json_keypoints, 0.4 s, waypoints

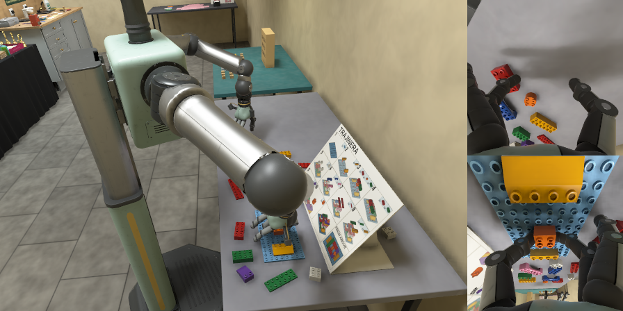R 319 -304 778, 9 35 -93, -96 26 0, 25, tips 0 -22 143, 23 79 144, 0 20 144, -23 79 144. L 475 260 819, 0 1 -100, 92 39 0, 76, tips 0 48 145, 23 -102 129, 0 -46 146, -23 -101 131. Base. Camera -56 -893 1558, 31 77 -57, 91 -41 -6
{"right": {"points": [307.9, -345.6, 890.2, 340.4, -309.9, 778.1, 297.5, -298.2, 778.2], "thumb": [0.0, -22.4, 143.2], "index": [23.0, 78.8, 144.4], "middle": [0.0, 19.8, 144.3], "ring": [-23.0, 78.8, 144.4]}, "left": {"points": [474.6, 259.5, 939.1, 519.0, 279.4, 819.3, 430.6, 241.4, 818.9], "thumb": [0.0, 47.6, 144.5], "index": [23.0, -102.3, 129.3], "middle": [0.0, -46.3, 146.2], "ring": [-23.0, -100.5, 131.1]}, "base": [0.0, 0.0, 0.000]}

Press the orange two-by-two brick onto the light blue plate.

{"right": {"points": [309.5, -345.3, 895.6, 333.6, -308.4, 783.0, 305.1, -300.6, 783.3], "thumb": [0.0, 2.1, 133.3], "index": [23.0, 78.5, 144.5], "middle": [0.0, -16.7, 125.8], "ring": [-23.0, 78.5, 144.5]}, "left": {"points": [475.6, 258.1, 939.6, 519.9, 278.2, 819.8, 431.5, 240.2, 819.4], "thumb": [0.0, 47.8, 144.5], "index": [23.0, -101.8, 129.8], "middle": [0.0, -46.7, 146.2], "ring": [-23.0, -103.6, 128.0]}, "base": [0.0, -0.1, 0.000]}
